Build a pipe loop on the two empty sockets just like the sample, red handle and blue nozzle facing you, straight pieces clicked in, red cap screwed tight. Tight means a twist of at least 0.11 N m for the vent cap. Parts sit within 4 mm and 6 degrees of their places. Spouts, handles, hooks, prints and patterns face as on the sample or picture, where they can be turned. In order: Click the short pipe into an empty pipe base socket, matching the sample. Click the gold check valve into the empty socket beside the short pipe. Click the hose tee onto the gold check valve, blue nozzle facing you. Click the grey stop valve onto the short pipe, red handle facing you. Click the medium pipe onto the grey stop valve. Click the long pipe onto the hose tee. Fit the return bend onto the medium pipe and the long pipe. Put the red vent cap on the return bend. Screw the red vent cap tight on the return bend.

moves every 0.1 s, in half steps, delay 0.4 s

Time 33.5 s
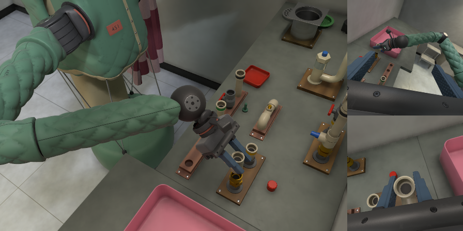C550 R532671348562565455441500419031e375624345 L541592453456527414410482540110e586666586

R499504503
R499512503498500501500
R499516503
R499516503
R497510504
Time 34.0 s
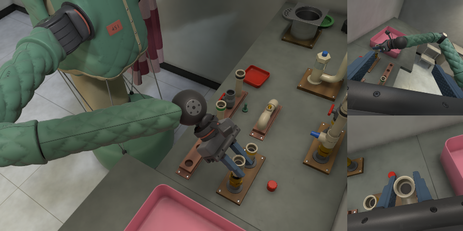C550 R533672348562564455441500419031e376625345 L540592453456527414410482540110e586666586

hold
R499496503
hold
R499498503
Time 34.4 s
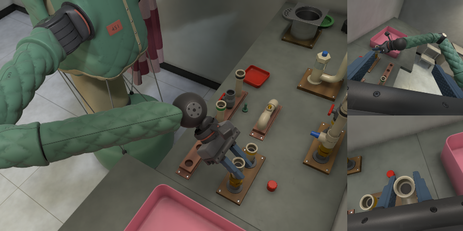C550 R533676348562564455441499419031e376626344 L540592453456527414410482540110e586666586

R499508503
R501518502
R501522502e517504498
R501526502
R503534501
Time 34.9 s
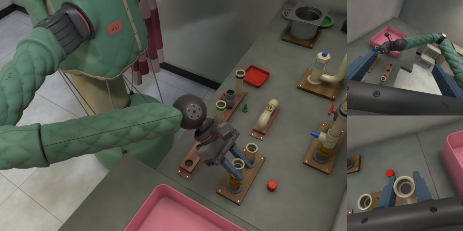C550 R533677348562564455441499419031e376627344 L540592453456527414410482540110e586666586

R503538501
hold
hold
hold
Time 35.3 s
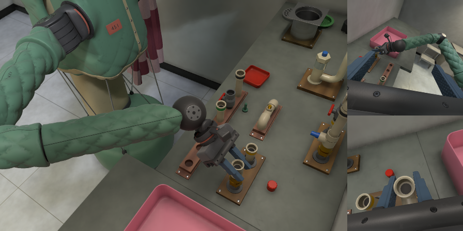C550 R532678348562563454441499419031e376627344 L540592454456527414410482540110e586666586

hold
R501522502
R499508503
R499500503
R498494505
R498492505
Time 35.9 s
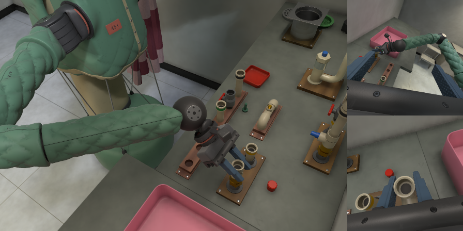C550 R533678348562563454441499419031e377627344 L540592454456527414410482540110e586667586

R498492505500500500521
hold
R498494505
hold
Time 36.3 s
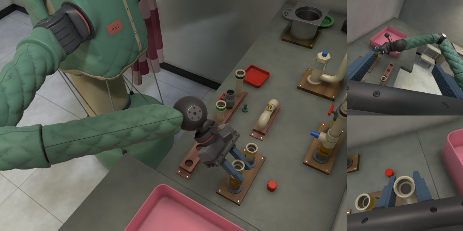C550 R533678348562564454441499419031e376627344 L541592453456527414410481540110e586666586

hold
hold
hold
hold
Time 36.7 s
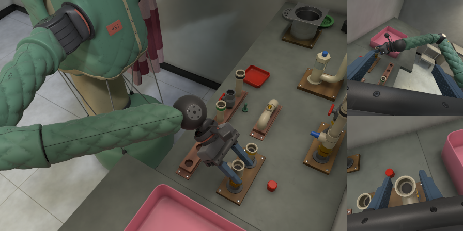C550 R532678348562564454441499419052e376627344 L540592453456527414410482540110e586666586

R491478509e505490502
R484458517e497484504
R471434528e487482505
R464420536e480480505
R459412543e479476506
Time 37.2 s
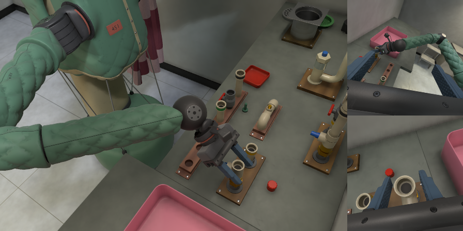C550 R532678348562564455441499419052e376627344 L540592453456527414410482540110e586666586

R457412553e481474507
R458422564e485478505
R460436576500498500500e492478506
R467466590e509480504
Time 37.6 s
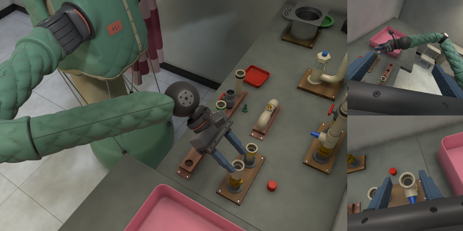C550 R527667352562564454441499419052e371623345 L540592453456527414410482540110e586666586

R476494599e528482502
R492520605e550484497
R505534603e568484497
R517540601500498500500e585482500
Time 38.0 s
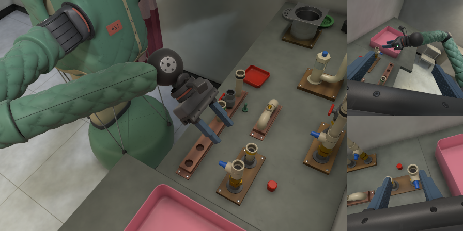C550 R519651365562564455442499419052e366618347 L540592453456527414410482540110e586666586

R524540597e595482501
R533540597e610480505
R536538594500498500500e615484509
R541538596e623488514
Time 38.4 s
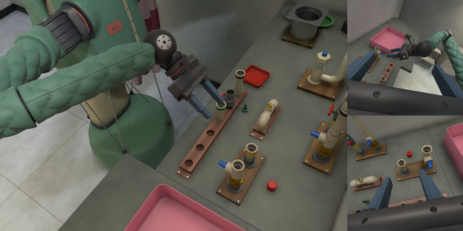C550 R516654386562564455442500419052e373614347 L540592453456527414410482540110e586666586

R544538592e625494517
R545536585e621498522
R543538577502498499500e611504525
R530536546
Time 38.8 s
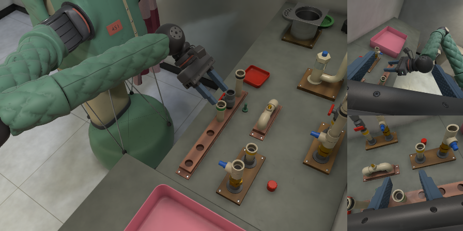C550 R523662405563564456443500418052e394610348 L541592453456527414410482540110e586666586

R515532517
R504518500
hold
hold
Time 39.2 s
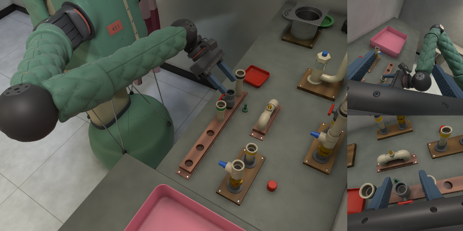C550 R532671422563564456443500418052e418608353 L541592454456527414410482540110e586666586

hold
hold
hold
R497498499
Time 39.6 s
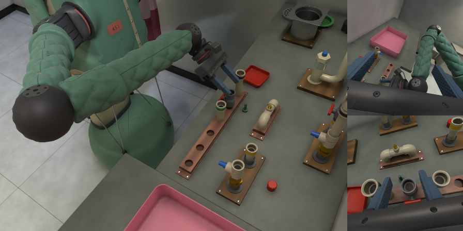C550 R535676424564564457444500417052e423611354 L541592454456527414410482540110e586666586

R496498497
hold
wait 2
R504512496
R511528490
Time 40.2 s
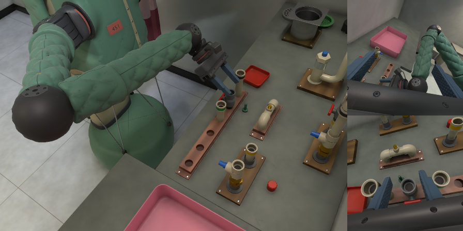C550 R535676424564564457444500417052e422611354 L541592454456527414410482540110e586666586

R512540489e517526498
R510544493e520526499
R505540497
R500532500500500500467
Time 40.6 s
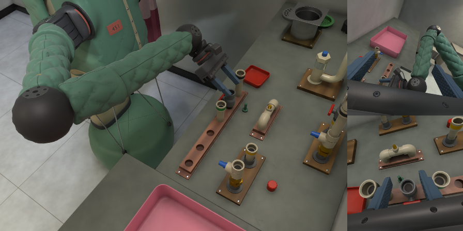C550 R536678423564564457444500417052e422611353 L541592454456527414410482540110e586666586

R498518501
hold
hold
hold
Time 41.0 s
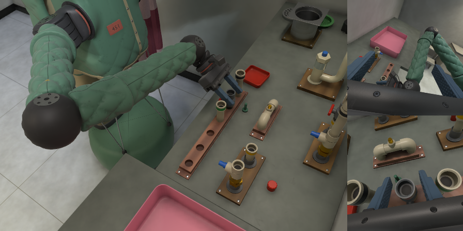C550 R538687422563564457444500417052e425616353 L541592454456527414410482540110e586666586

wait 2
R498478501
R497454499e494480505
R498426492e479464504
R501410479e464460500
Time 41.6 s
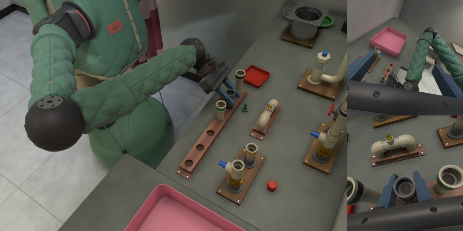C550 R538688422563564457444500417031e426618353 L541592454456527414410482540110e586666586

R505412453e450472494
R509428428e440488488
R511452407e438506484
R514472399e442518482
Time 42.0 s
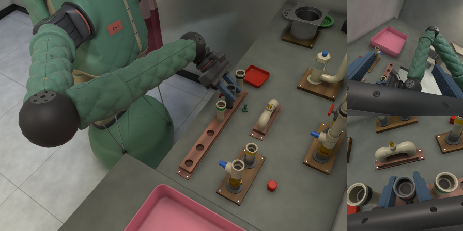C550 R538680421563564457444500417031e423613353 L541592454456527414410482540110e586666586

R516482394500498500500e447522484
R514484394e453522486
R513486397e461522488
R514486399e469518491
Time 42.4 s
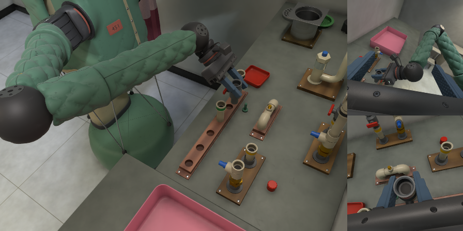C550 R540666408563564457444500417031e411609351 L541592454456527414410482540110e586666586

R515488401e476518492
R513492411e483518493
R507510443e495520494
R503522474e504518496
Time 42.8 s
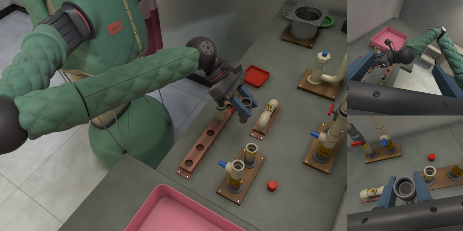C550 R543663386564565458444500417031e399612348 L541592454456527414410482540110e586666586

R500516496
hold
hold
hold
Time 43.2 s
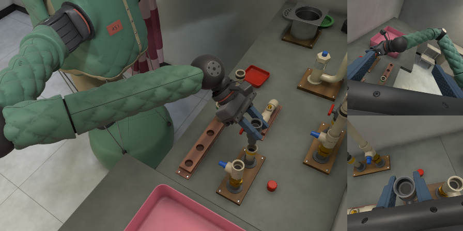C550 R546662369564565458444500417031e393615347 L541592453456527414410482540110e586666586

R499498503
hold
R499498503
R500498504
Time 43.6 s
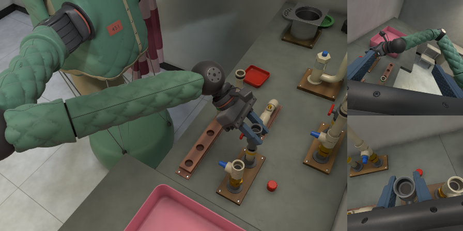C550 R546666367564564458444500417031e393616347 L540592453456527414410482540110e586666586

hold
hold
hold
R498502501498500501500
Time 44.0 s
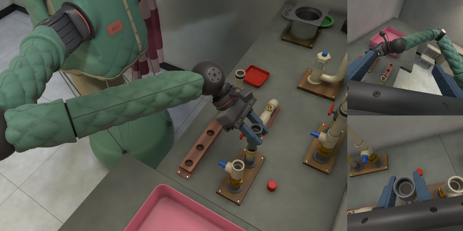C550 R546666367564564458444500417031e393617347 L541592453456527414410482540110e586666586

R496510502
R497516504498500501500
R499516503
R499512503
hold
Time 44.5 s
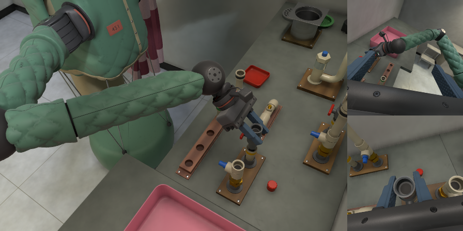C550 R546666367564564457444500417031e393617347 L540592453456527414410482540110e586666586

hold
R499520503
R499530503
R501534502
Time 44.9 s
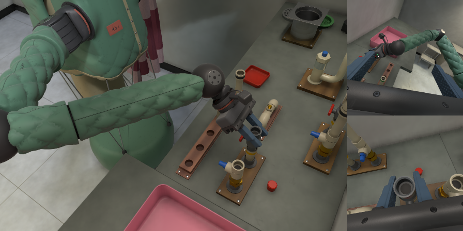C550 R546669367564564457444499417031e394618346 L540592453456527414410482540110e586666586

R501536502e517512498
R500542500
R502544499
hold
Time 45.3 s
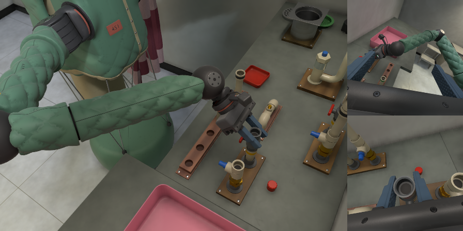C550 R546670367564564457445499417031e394619346 L540592454456527414410482540110e586666586

hold
R501524502
R499510503
R497502504
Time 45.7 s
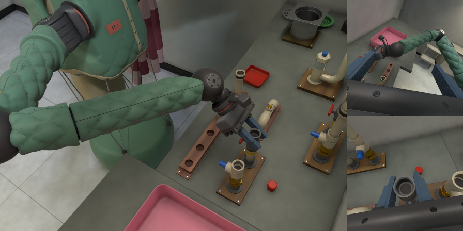C550 R546671367564563456445499417031e395619346 L540592454456527414410482540110e586666586

R497494504
hold
R497494504500500500521
hold
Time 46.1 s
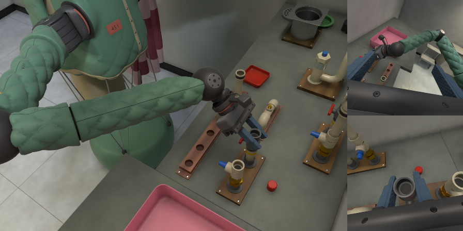C550 R546672367564564456444499417031e395619346 L541592453456527414410481540110e586667586

R497496504
hold
hold
hold
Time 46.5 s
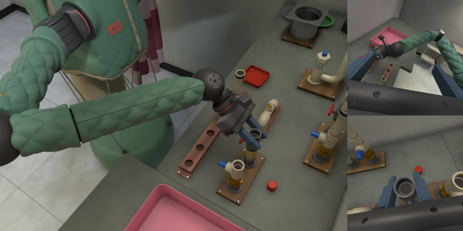C550 R546671367564564457444499417038e394619346 L541592453456527414410482540110e586666586

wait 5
R499496503
hold
hold
hold
R490480507e504490503
R479460515
R462442531
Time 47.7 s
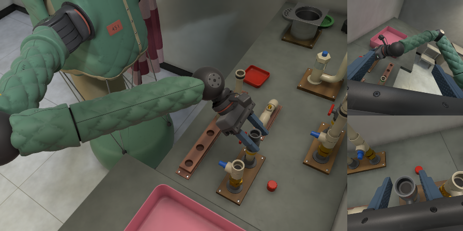C550 R546671368563564457444499417052e394619346 L541592453456527414410482540110e586666586

R446440543500498500500
R434462556500496500500e462490501
R428490566500494500500e462498499
R436514577e483506497
R448526589503496501500e503510496
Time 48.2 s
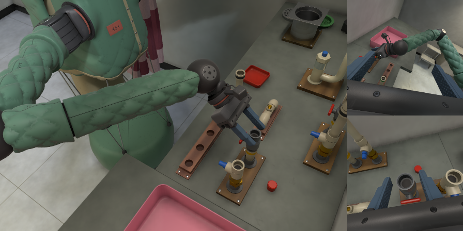C550 R542665370563564457444499417052e390616346 L541592453456527414410482540110e586666586

R469530598503494501500e531502500
R484530602e555494502
R497530600500496500500e571490502
R504532592500494500500e580496507
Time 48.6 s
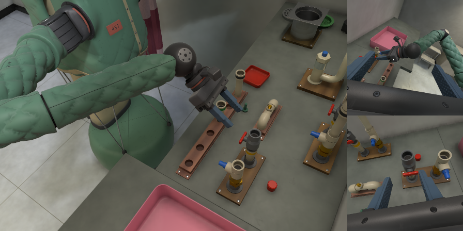C550 R528661383565564459447499415052e382615346 L540592454456527414410482540110e586666586

R508532556e560506503
R507530523
R502518504
hold
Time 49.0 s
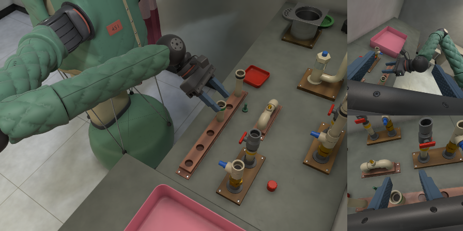C550 R524668403566564461450500413052e390614347 L541592453456527414410482540110e586666586

R498498501
hold
R501500502
R505512497
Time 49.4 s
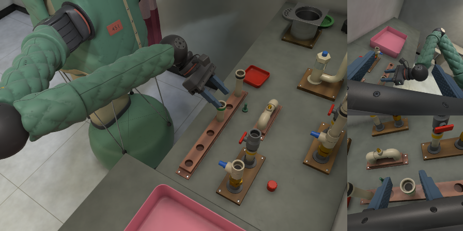C550 R525674411567564463451500413052e398615347 L541592453456527414410482540110e586666586

R513526494
R514538493e523522497
R513544494e523524497
R507540496e519524497
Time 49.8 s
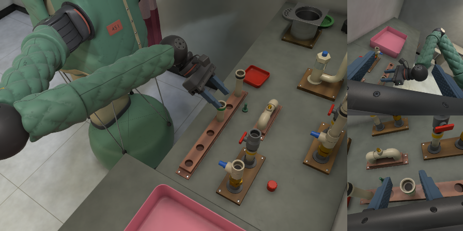C550 R526675411567564463451500413052e398616347 L541592454456527414410482540110e586666586

R502532499500500500467e513526495
R498516501e511514499
R498506501
R499500503
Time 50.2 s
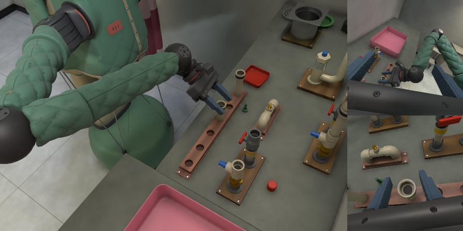C550 R528681409567564463451500413052e401619347 L541592453456527414410482540110e586666586

hold
hold
hold
hold
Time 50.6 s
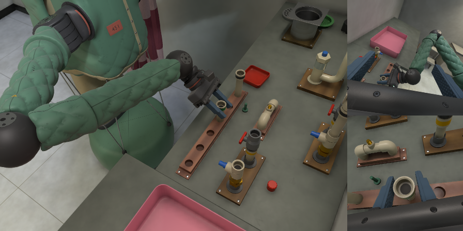C550 R529687409567564463451500413031e402622346 L541592454456527414410482540110e586666586

hold
R498480501
R500458500
R503430492e487470505
R508414480500502500500e483462506
R513408464500504500500e479464506
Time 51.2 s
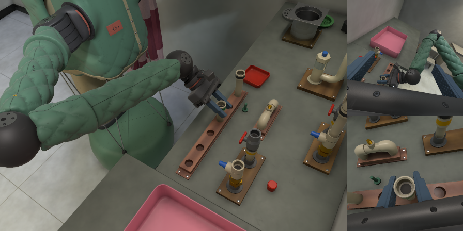C550 R529687409567564463451500413031e402622346 L541592454456527414410482540110e586666586

R521412449500506500500e480470505
R524416441e483478506
R527418437499504498500e485478505
R527426433499506498500
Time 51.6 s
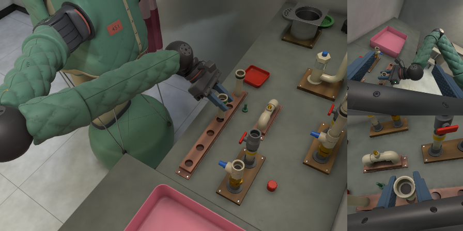C550 R530675407567564462451500413031e399616347 L541592453456527414410482540110e586666586

R529430429500506500500
R533440423500504500500
R535448418499504498500e505496502
R534462416499504498500e510498502
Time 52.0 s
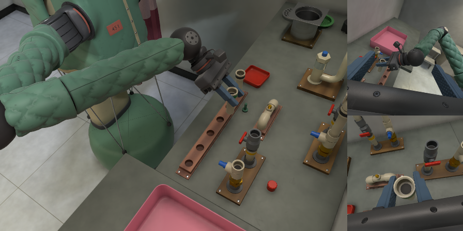C550 R535658395565565461448500414031e393610348 L541592453456527414410482540110e586666586

R529476425499504498500e516502501
R520500452
R508518480
R501516497
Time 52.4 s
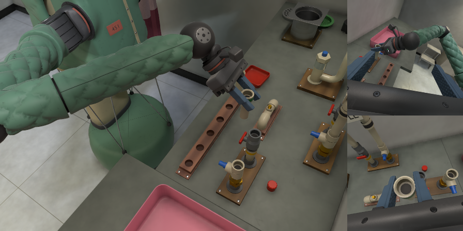C550 R542646379564565458446500416031e391608349 L541592453456527414410482540110e586666586

hold
hold
hold
R499506503499500503500
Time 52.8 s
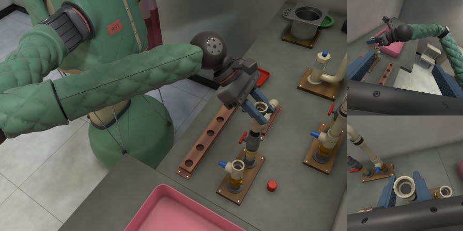C550 R546646368564564457444500417031e392609349 L541592453456527414410482540110e586666586

R498514501
R498518501
R498516501498500501500
R499510503
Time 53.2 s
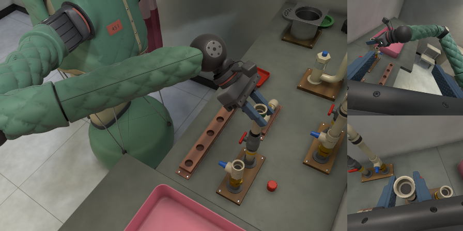C550 R546646368564564457444500417031e392609348 L540592453456527414410482540110e586666586

hold
hold
hold
R499508503
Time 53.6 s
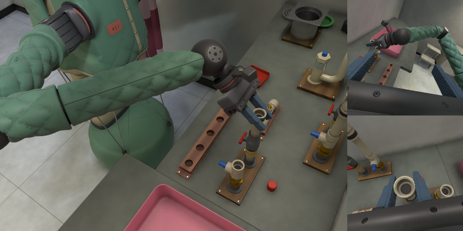C550 R546651367563565457444498417031e393611348 L541592453456527414410482540110e586666586

R499520503
R498524501e513510498
R500526500e513510498
R502532499e517514498
R502536499e517514498
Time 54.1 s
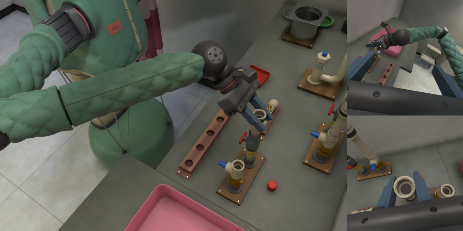C550 R546652367563565456444498417031e393611348 L540592454456527414410482540110e586666586

R504538498
hold
hold
hold
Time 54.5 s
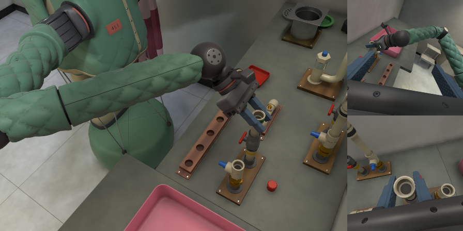C550 R546652368563564456444498417031e393611348 L540592454456527414410482540110e586666586

R500524500
R499510503
R499500503
R497494504
R496492504
